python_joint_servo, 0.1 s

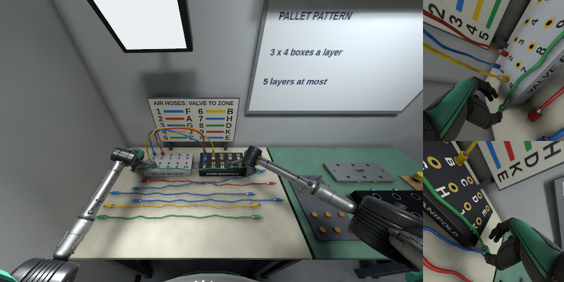R joints 43 34 -63 88 8 -74 44, 547 -209 61, 2 -41 -91, 100 3 1, 31, tips 15 24 124, 23 70 126, 6 69 125, -10 40 66, -21 40 59. L joints 14 24 -8 89 0 -63 1, 542 375 64, 2 42 -91, -100 3 -1, 31, tips 15 -24 125, 23 -69 126, 6 -70 125, -10 -40 66, -21 -39 60. Torso joints 398. Base. Head 0 40. Camera 90 0 616, 76 0 -65, 0 -100 0
right.servo_j([0.743, 0.591, -1.096, 1.530, 0.143, -1.298, 0.775])
right.gripper.move(0.031)
right.move_thumb(0.015, 0.024, 0.124)
right.move_index(0.023, 0.070, 0.126)
right.move_middle(0.006, 0.069, 0.125)
right.move_ring(-0.010, 0.040, 0.066)
right.move_little(-0.021, 0.040, 0.059)
left.servo_j([0.252, 0.422, -0.139, 1.549, -0.004, -1.098, 0.020])
left.gripper.move(0.031)
left.move_thumb(0.015, -0.024, 0.125)
left.move_index(0.023, -0.069, 0.126)
left.move_middle(0.006, -0.070, 0.125)
left.move_ring(-0.010, -0.040, 0.066)
left.move_little(-0.021, -0.039, 0.060)
torso.move(0.398)
base.move(0.000, 0.000, 0.000)
head.move(0.001, 0.699)

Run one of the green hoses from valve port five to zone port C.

right.servo_j([0.767, 0.544, -1.159, 1.482, 0.048, -1.368, 0.741])
right.move_index(0.024, 0.070, 0.125)
right.move_middle(0.006, 0.070, 0.125)
right.move_little(-0.022, 0.040, 0.058)
left.servo_j([0.253, 0.420, -0.204, 1.534, -0.156, -1.089, 0.042])
left.move_thumb(0.015, -0.024, 0.124)
left.move_index(0.023, -0.070, 0.126)
left.move_little(-0.021, -0.040, 0.059)
